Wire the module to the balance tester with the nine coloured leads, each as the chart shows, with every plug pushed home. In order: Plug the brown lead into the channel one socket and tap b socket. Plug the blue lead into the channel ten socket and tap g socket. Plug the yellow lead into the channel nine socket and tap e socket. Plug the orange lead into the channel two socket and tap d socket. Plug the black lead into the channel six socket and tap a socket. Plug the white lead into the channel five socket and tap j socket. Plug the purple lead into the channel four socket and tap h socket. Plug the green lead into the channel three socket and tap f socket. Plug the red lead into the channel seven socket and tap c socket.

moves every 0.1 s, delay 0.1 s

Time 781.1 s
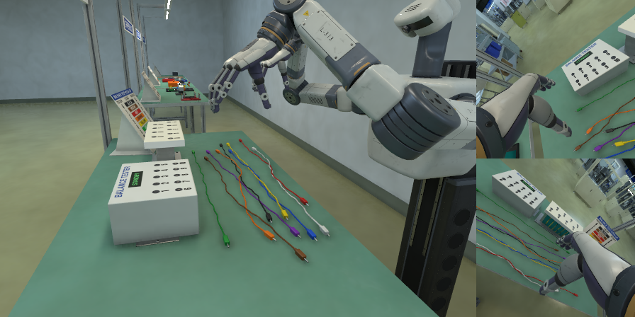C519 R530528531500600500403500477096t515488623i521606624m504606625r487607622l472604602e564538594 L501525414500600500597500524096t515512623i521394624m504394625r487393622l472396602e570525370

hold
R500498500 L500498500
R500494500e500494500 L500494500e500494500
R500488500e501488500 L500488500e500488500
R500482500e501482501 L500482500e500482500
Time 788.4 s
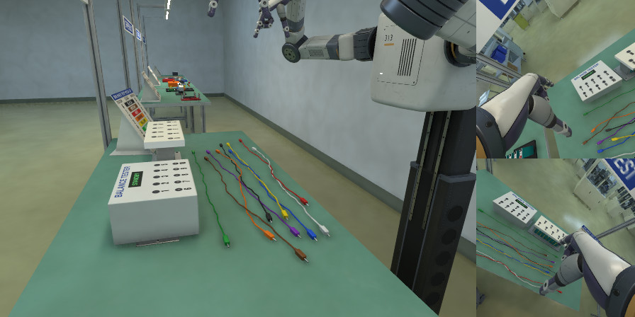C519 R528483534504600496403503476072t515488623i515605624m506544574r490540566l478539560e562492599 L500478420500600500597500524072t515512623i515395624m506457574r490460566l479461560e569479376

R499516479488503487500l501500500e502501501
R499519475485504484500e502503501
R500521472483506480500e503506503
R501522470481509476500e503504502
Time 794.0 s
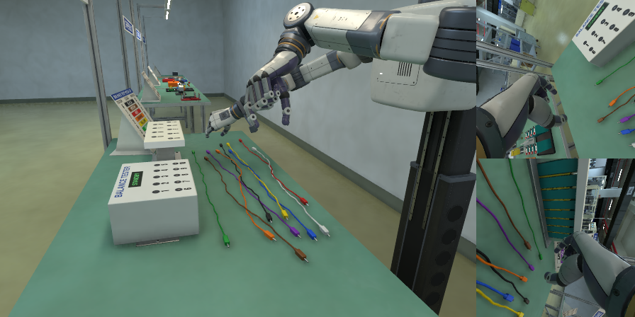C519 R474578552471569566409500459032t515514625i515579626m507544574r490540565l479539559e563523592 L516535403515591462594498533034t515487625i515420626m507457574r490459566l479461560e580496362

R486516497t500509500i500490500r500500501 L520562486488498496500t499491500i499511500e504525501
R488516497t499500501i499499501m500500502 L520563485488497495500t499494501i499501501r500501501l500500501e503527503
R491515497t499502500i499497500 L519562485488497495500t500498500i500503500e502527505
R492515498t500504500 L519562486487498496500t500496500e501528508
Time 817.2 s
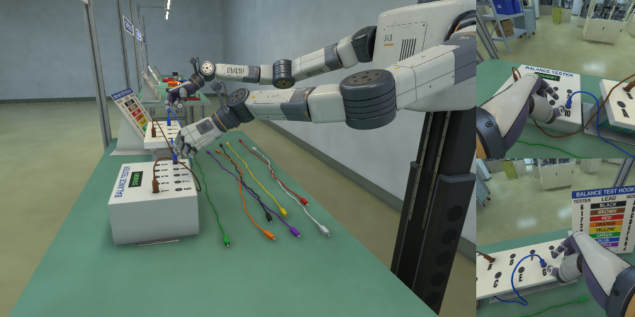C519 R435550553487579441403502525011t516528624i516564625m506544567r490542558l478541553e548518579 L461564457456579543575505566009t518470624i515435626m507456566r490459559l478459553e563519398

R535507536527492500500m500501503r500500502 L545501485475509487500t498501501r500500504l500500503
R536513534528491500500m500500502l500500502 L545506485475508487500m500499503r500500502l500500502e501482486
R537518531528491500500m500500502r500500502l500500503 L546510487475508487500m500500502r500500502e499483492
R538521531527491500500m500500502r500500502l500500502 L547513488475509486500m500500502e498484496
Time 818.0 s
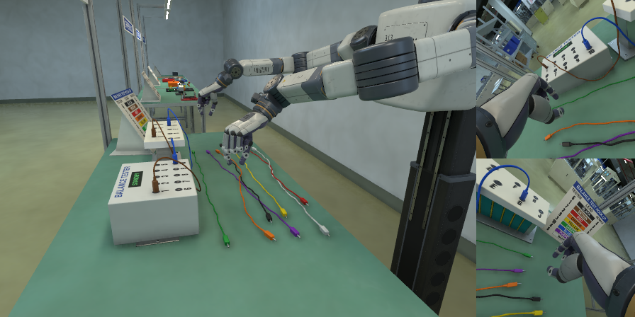C519 R465561583490599511400490497011t515528624i515565626m507544573r490541565l478540559e573508604 L500568444491598485591514540011t515472625i515435626m507457574r490459566l478460559e563506388

R534532525527492500500r500499501 L545522491475508487500
R533536524527492500500 L544524492474508487500
R529539522526492500500 L540528493475508487500
R524540520525492501500 L535531493477508488500
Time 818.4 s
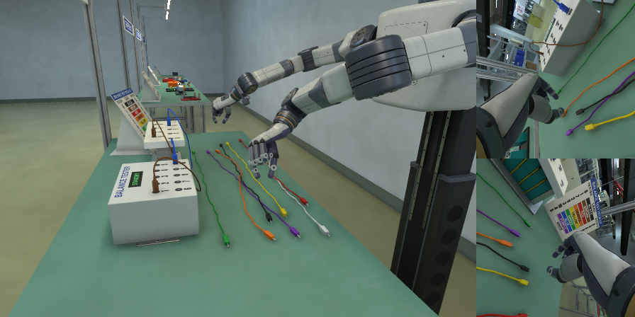C519 R479573595486588546402493482011t515528624i515565626m507544574r490540566l479540559e581504609 L519576439504588452596509525011t515472625i515435626m507456574r490459566l479461560e561506392

R516537514519494501500 L526532494482506491500e497515522
R510533509513496500500 L516530496487504493500
R504524505508498500500 L507523498493502496500
R501517502 L502516499
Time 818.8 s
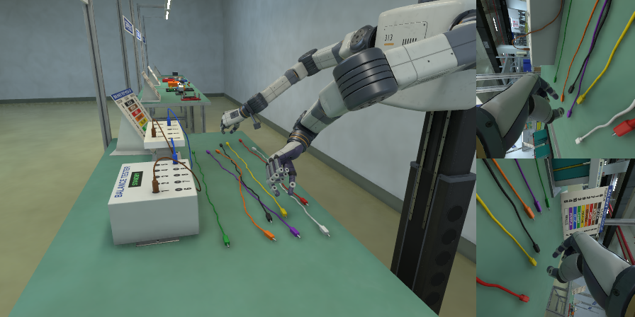C519 R486588602480572567404499473011t515528624i515565626m507544574r490540566l479540559e582509608 L530588435510571430599501515011t515472625i515435626m507456574r490459566l479461560e560512401

R499509500 L500509499
R499504500 L500505499500500500500
hold
L500501500
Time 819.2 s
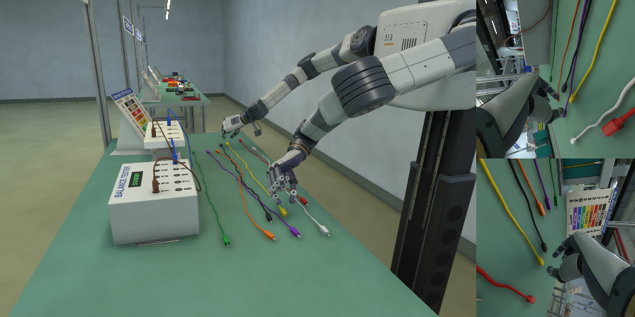C519 R486593603479569569404500472011t515528624i515565626m507544574r490540566l479540559e581512607 L530593435510569429599500514011t515472625i515435626m507456574r490459566l479461560e560515402

hold
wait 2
R499504502 L499504502
R499508505499501500500 L499507505501499501500
R499511506498501499500 L500510506502498501500
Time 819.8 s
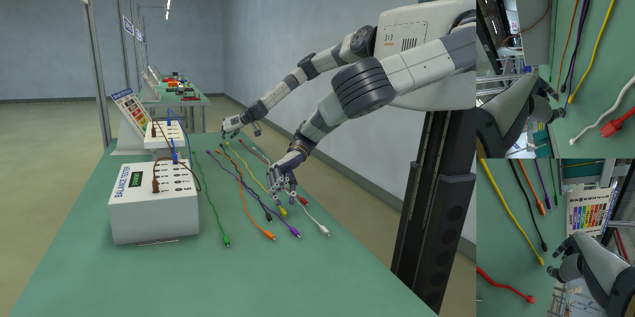C519 R486594603480569569404500472011t515528624i515565626m507544574r490540566l479540559e581512607 L530594435510569429599500514011t515472625i515435626m507456574r490459566l479461560e561516403

R499511506498501499500 L500510506
R499512503 L500512504
R500513501 L500513502
R500512500 L500512500
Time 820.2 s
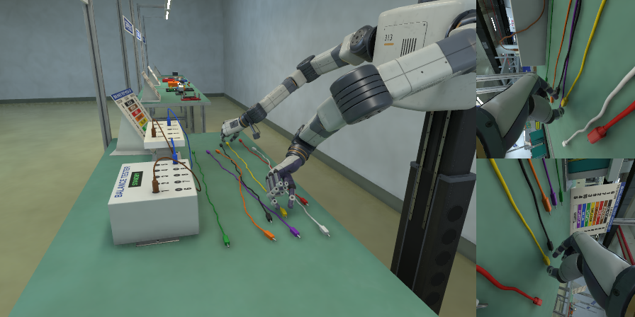C519 R486598605481571568404500473011t515528624i515565626m507544574r490540566l479540559e581515606 L530598437511571430599500516011t515472625i515435626m507456574r490459566l479461560e561519405

R500509500t500505500i500494500 L499508499t500493500i501505500
R500505500501500501500 L499504500499500500500
R500502500502500501500i501494500 L499502500498500500500i501506500
Rt500504500i501493500 L500502500t500494500i501507500
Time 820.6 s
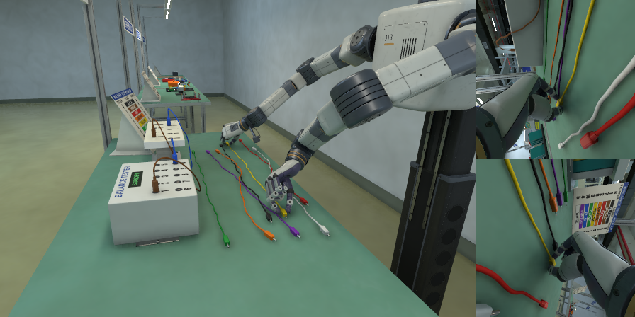C519 R486601605481570568404500473005t515532624i515560626m507544574r490540566l479540559e580517605 L530601437511570429599501516004t515466625i515437626m507456574r490459566l479461560e562521406

Rt500504500i501494500 Lt500494500i501507500
Rt500504500i501493499 Lt500494499i501509499
R500500500t500503499i501494498 Lt501494498i502509498
R500497500t501509497i502488496m500499498r500501498l500500499 L501499499t501487496i502516495m500500498r500500498l500499498e498496500
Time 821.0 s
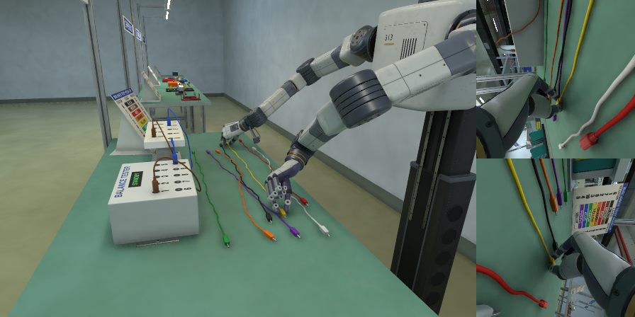C519 R486601605480570569404500473002t515534625i516558627m507544574r490540566l479540559e580518605 L529601437511569429599501516000t515463625i515439627m507456574r490459566l479461560e562522407

R500493500t501514495i502485494m500500497r500500497l500500497 L501494499t502481493i504522492m500500497r500500497l500500497
R499484500t501510497i501491497 L500484500t502480493i504522492l501500497
R500477500t501507498i501493498m500500497r500500497 L500477500m500500497r500500497l501500497
R500482500m500500497r500500497l501501498 L500483500m500500497r500500497
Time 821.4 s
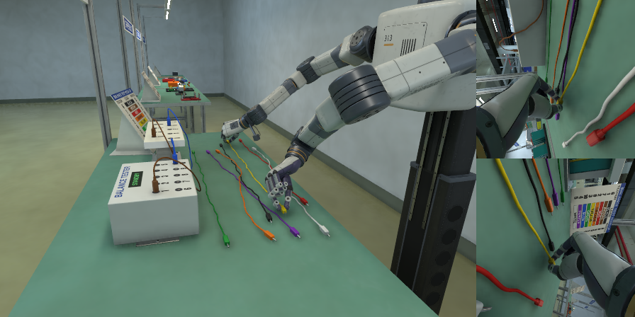C519 R486597605480570569404500473001t515534624i516556626m507544571r490540563l479540557e581516606 L530597437511569429599501516000t515463625i517442627m507456571r490459564l479461557e561519406

Rm500500497l501501498 Lm500500497l500500498
R500500500m500500497r500500497l500501498 Lm500500497r500500497l500500498
hold
Ri501492497m500500497r500501498l500500498 L500500500t504480493m500500497r500500497l500499498
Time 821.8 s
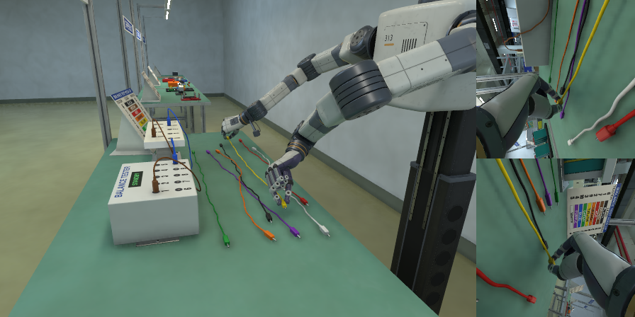C519 R486594605480570569404500473001t515534624i516557626m507544567r491540560l479541554e581513607 L530594437511570429599501516000t514462625i518442627m507456568r491460560l479461554e560517405

hold
Lm500500497r499499498l500499498
Rr499501499l500501499
hold
Lm500499498r500499499l500499499
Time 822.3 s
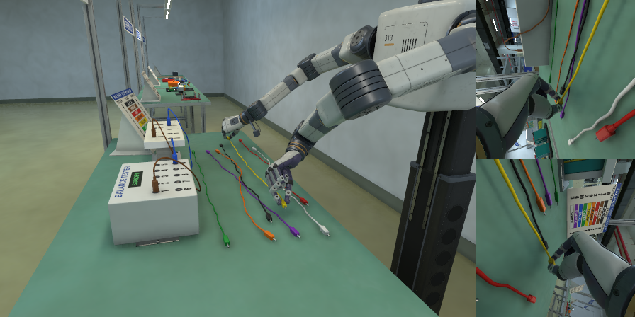C519 R486594605480570569404500473001t515534624i516556626m507544565r490541558l479541552e581513607 L530594437511569429599501516000t514462625i518442627m507456564r490459557l479459552e560517405

R500496500499501500500 L500496500501499500500
R499484498495503501500 L499486499505498502500
R496470495489505502500 L496475499511496504500t504480493r500499499
R491457490483508504500 L491466499517494507500e501477473
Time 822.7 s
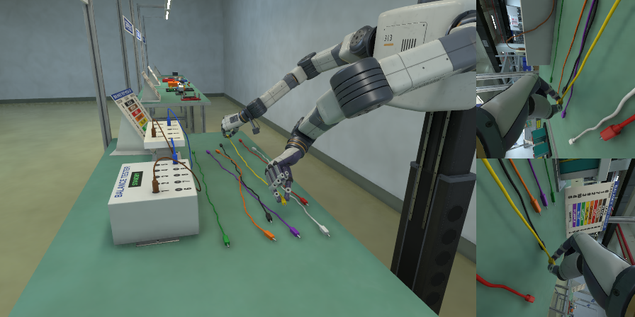C519 R486590605482573566403498476001t515534624i516556626m507544565r490542558l478542552e582511608 L529591437511573432598502518000t514462625i518442627m507455562r490458557l478459551e560516404

R486450483478511505500 L485460500520492508500e503476470
R483450476476512505500i501493498r500501499 L478460501521491509500e506481470
R479453471475512505500 L474463502522491509500e508486472
R476455468474512505500 L470466503523491509500e508487475
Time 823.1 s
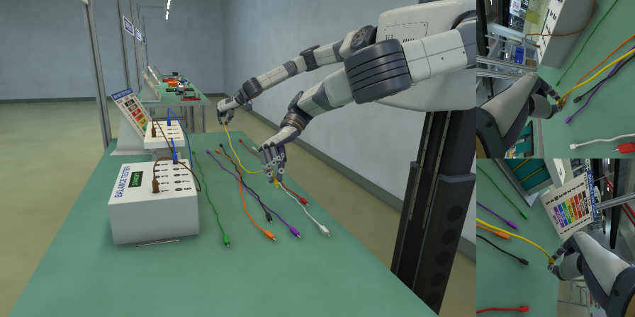C519 R481574598484587547401488490001t515534624i516556626m507544565r490542558l478542552e583503610 L524578438509588453596506528000t514462625i518442627m507455562r490457556l478459551e562507392

R475459466474512505500 L468469503523492509500
R475462464474512505500e484507492 L466472503523492509500
R474464462474513505500e480509489 L464474504523491510500
R474466461475513505500 L463477504522491509500t505480493
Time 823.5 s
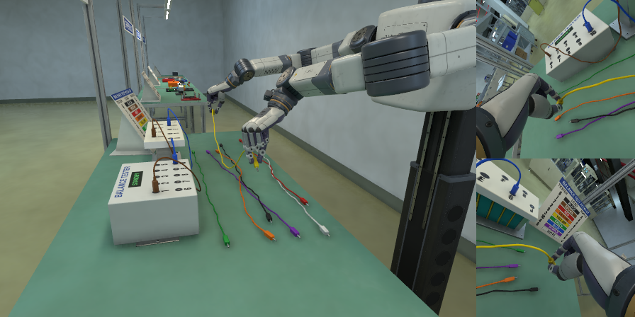C519 R470555581483598512403481516001t515534624i516556626m507544565r490542557l478542552e578505608 L509564441499599488590506543000t514462625i518442627m507455562r490457556l478459551e565504383

R473469461475512505500 L463479504522491509500
R472472460475512506500 L462481505522492510500
R471474459474512506500 L461483506523492510500
R472476457474512506500t501509497i502491497m500501499 L461485506523491510500e502509500
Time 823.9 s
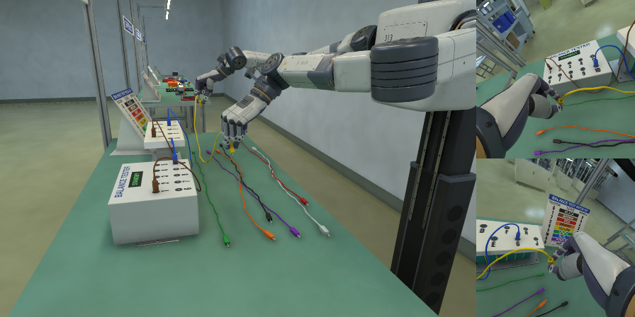C519 R459542563475595480409484539001t515534624i516556626m507544565r490542557l478542552e569510601 L493555444486597518583502555000t514462625i518442627m507455562r490457556l478459551e567505380

R471479456475513505500t501511496i502490496l500500499 L461488506523491510500e500511504
R470482455475513505500t501512496i502488495m500501498r500501499 L460490507522491510500e499512507
R469486454476512505500t502514496i502487495 L459495507522492509500e498515511
R469492453479510505500t502515495i502485494 L457499508521492509500e496515516
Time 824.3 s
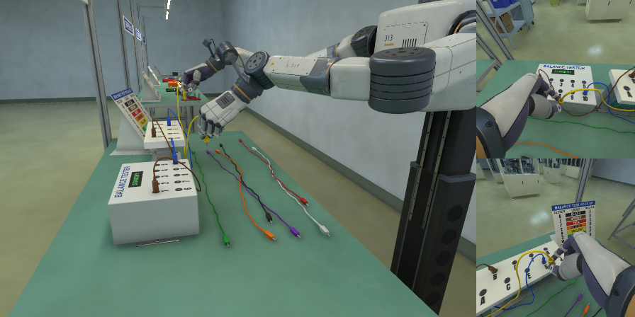C519 R446534544463580454419496558001t515534624i516556626m507545564r490543556l478542551e558518590 L476549448470584544576493565000t514462625i518442627m507455562r490457556l478459551e567510381

R472502456484508504500t502511497i502489497 L459507508517493508500
R481520468491504502500t501508497i501491497 L463515507510496505500
R489533483t502510497i502490497 L471522505
R496539495t502511496i502488495e503513494 L482527504
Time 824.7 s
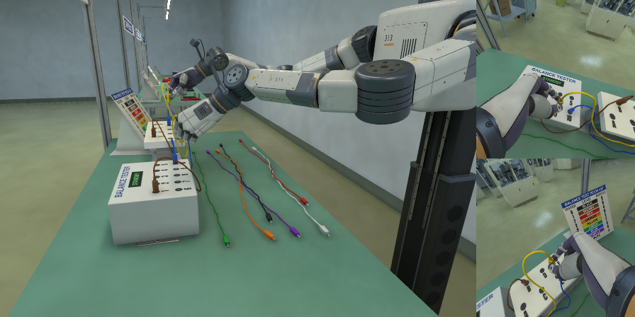C519 R436537528456569443424505565001t515534624i516556626m507545563r490543556l478542551e549524576 L459552450459571557572486568000t514462625i518442627m507455562r490457556l478459551e565515390

R500536499t501508498i501492497e505511498 L491528503
R501529501500501501500t501507498i501493498e505510499 L496525501
R501523499m500499501 L499520499
R500516500i501492497r500500501l501500501 L500514499t506480493
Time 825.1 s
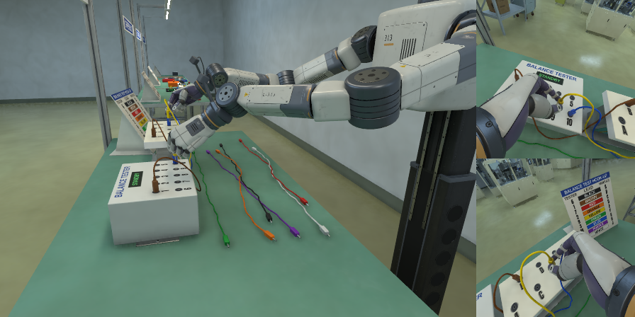C519 R436550527455568443425505566002t515534624i516557626m507545563r490543556l478542551e550529574 L455563451459571557572486568000t514462625i518442627m507455562r490457556l478459551e563519396

R500510500 L500509500
R500505501 L500505501
R500502500
hold
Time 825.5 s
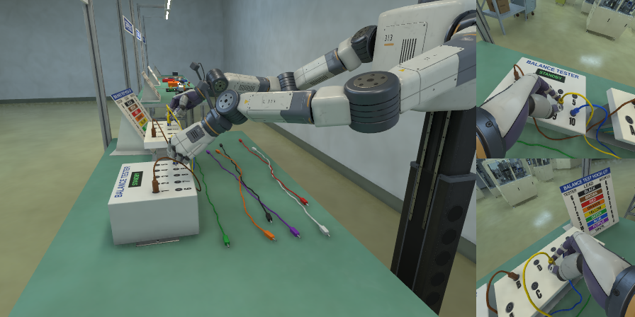C519 R436554527454568443425504566001t515534624i516556625m507544564r490543557l479542552e551531574 L455566451459571557572487568000t516463625i518442627m507455562r490457556l478459551e564521397

L500500500
R500500500
hold
hold
R499503501 L501502500497500502500
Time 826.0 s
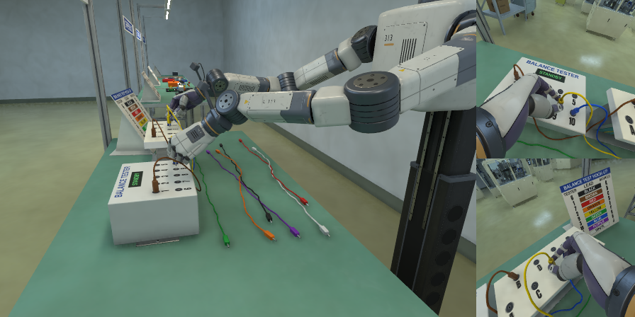C519 R435554527454568443425504566001t515534624i516556625m507544564r490543557l479542552e551531574 L455566451459571557572487568000t516463625i518442627m507455562r490457556l478459551e564521398

R499505501501500501500 L502505500494500504500
R499506500 L502506500495500503500
R500505500 L500504500
R500505500 L500504501t501480493
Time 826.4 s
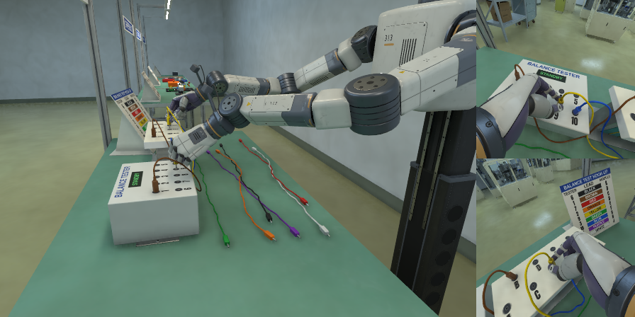C519 R435556527454569444425503566001t515534624i516556625m507544564r490543557l479542552e551532573 L456568451456573553572493569000t516463625i518442627m507455562r490457556l478459551e564522398

R500505500 L500505500
R500506500 L500506500
R500507500 L500507500
Ri502491497 L500507500
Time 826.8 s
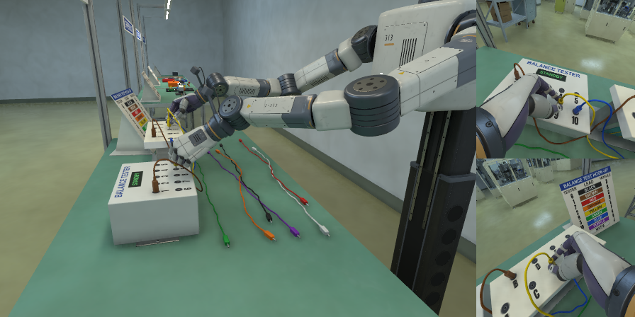C519 R435557527454568444425503566001t515534624i516556625m507544564r490543557l479542552e552533573 L456569451456573553572493569000t514462625i518442627m507455562r490457556l478459551e564523398

R499505500t501510498i502489497r500500499
Rt501511497i502488496m500501499l500500499
Rt501513496i502487495
Rt501515495i502485494
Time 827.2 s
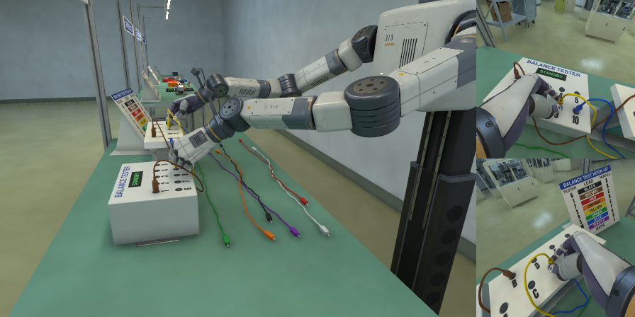C519 R435558527454568444425503566002t515533624i517555626m507545563r490543557l478542552e552533573 L456570451456573553572493569000t514462625i518442627m507455562r490457556l478459551e565524399

R499505500t502523491i504478490 L499505500t504473488i503528487m500500501
R499509500t503528488i505473486 L499509500t504469486i504532484
R499512500t503528488 L499513500i504533484
R499515500 L500515500
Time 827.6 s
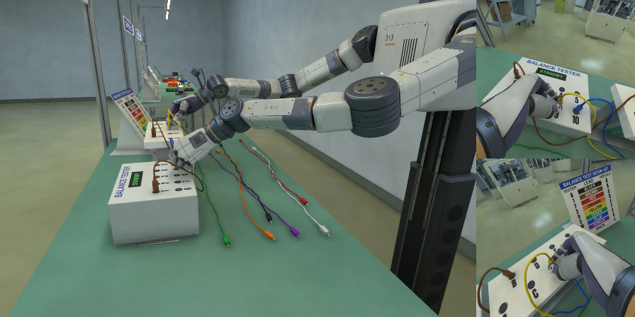C519 R435559527453568444425503566001t515534624i516555625m507545563r490543556l478542551e552533573 L456570451456572553572494569000t514462625i516442627m507455563r490457556l478459551e565524399

R498517500 L499517500e500503503
R498519499 L499518500e500502503
R498517499 L499518500
R498517499 L499518500
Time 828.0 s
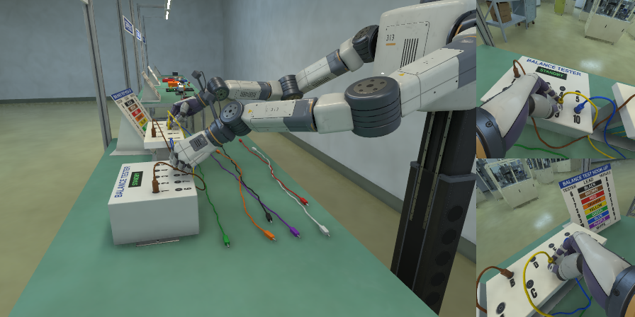C519 R435560527452567443425502566000t516535624i516555625m507545563r490543556l478542551e552534572 L456572451455572553572494569000t515462625i517442627m507455563r490457556l478459551e565524400

R498517499 L499518501
R498517499
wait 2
R498510499 L499510501
R498504499 L499504501i504532484
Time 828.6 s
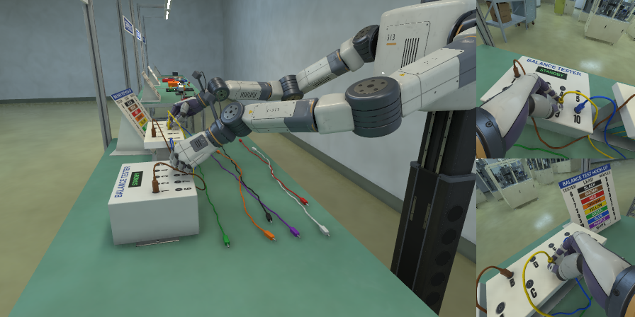C519 R436560527452567443425502566000t517535624i516555625m507545563r490543556l478542551e552534572 L456572451455571553573495569000t516462625i517442627m507455563r490457556l478459551e565524400

R498502499t500520492i503481491m500500502r500499501l500499501 L498502501t502478490i503524489m500500502r500500502l500501501
R499499500t500506498i501497498m500499504r500498504l501498505 L500499500t501496497i500507496m500501507r500501504l501502506
R504489505501499499500t499495500i499508500m500498508r500499506 L503492496t500508499i498495498m499501509r500501506l501502505
R509478512503498500500t498494501i494510500m499499507r500499505l501498507e505487518 L508483491499500499500t501510500i499494499m500501505r500501504l500501504
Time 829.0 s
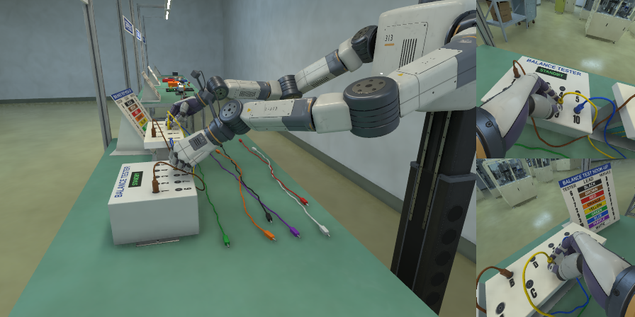C519 R435560528454568444425503566001t517535624i521555626m507545564r490542557l478541552e552534572 L456572451456572553572494569000t515462625i516442627m507455564r490458557l478459551e565524399

R516471520511495500500t499493501i496509500m499500507e507479527 L516473483494501496500t501510500i499494499m500500502
R522473523519490498500i496508500m500500505r500500502 L524472480488502492500t500505500i499496500m500500502r500500502l500500502
R523481526524487497500t500499500i496505500m500500502r500500502 L528478478483503488500t500501500
R522493527525487497500i498501500m500500501 L530488478481504486500r500500502e500474481
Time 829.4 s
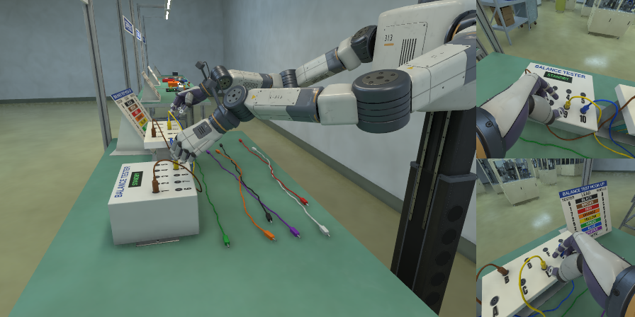C519 R441551534458577451420495560012t515528625i515566625m506544574r490541563l479539559e555527581 L462563445461579547573495569012t515472624i515435625m507456572r490459562l478461557e566519390

R522502527526487497500i500498500r500500502 L532496478480504485500t500499500m500500502r500500502l500500502e500475484
R523507525525486497500 L533502478479504485500
R524512524525486497500i500498500r500499501 L534506478479504484500m500500501
R524516523526487497500r500499501 L534510479479504484500r500501501l501500501
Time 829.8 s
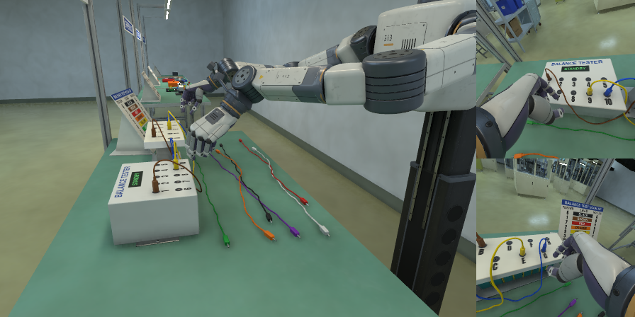C519 R451551546468591475410480540011t515528625i515566625m506544574r490541565l479539559e560520591 L475561435479595525575499566011t515472624i515435625m506457574r490459565l478461559e566510383

R522519522526487497500i500499500 L534513480480503485500
R521521521525487496500 L533516481480503485500r500501501
R521523520525487496500 L533517481479504485500
R521524519525487497500 L533517482479504485500e496494505
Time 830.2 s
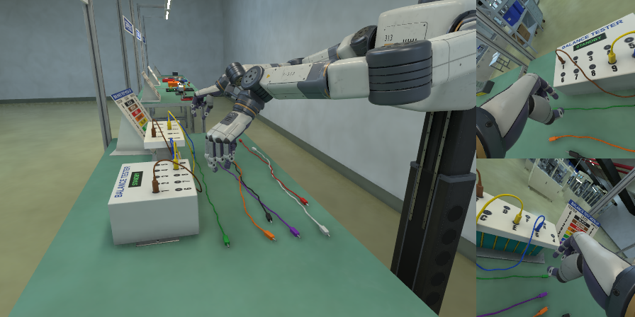C519 R460558556474597504404474513011t515528625i515565626m506544574r490540566l479539559e566516598 L490566426500600498578501562011t515472624i515435625m506457574r490460566l479461560e566507382

R521526519526487497500 L533518483479503485500
R521527518525487497500 L532520484480503485500
R519529517525487497500 L531524484480504485500
R518531516525487497500 L529527484480504485500
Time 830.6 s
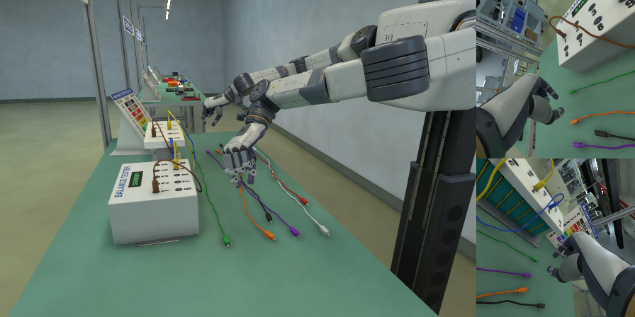C519 R469568565475591534403478487011t515528625i515565626m506544574r490540566l479539559e570514601 L504573418519593469582502558011t515472624i515435625m506457574r490460566l479461560e565506384

R516534514526486497500 L525530486480503486500
R514535512525487497500 L520530488482502487500
R509536509522489498500 L512529492487502490500
R505534507518491498500e496512493 L506526494491502494500e497513516
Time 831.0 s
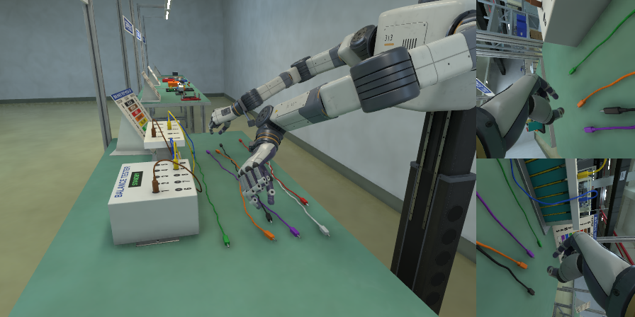C519 R475581572469575559408491463011t515528625i515565626m506544574r490540566l479539559e573516602 L515584411534576445584501554011t515472624i515435625m506457574r490460566l479461560e564512389

R502526503511494499500 L502520496496501497500
R499517501 L500513498
R499510500 L499508499500500500500
R500505500500500500500
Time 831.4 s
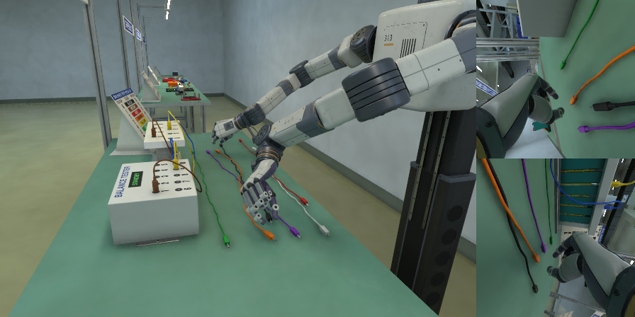C519 R476592574464564568411500454011t515528625i515565626m506544574r490540566l479539559e572520599 L517592409538569439585500552011t515472624i515435625m506457574r490460566l479461560e563516394

R500502500 L500502501
hold
hold
hold
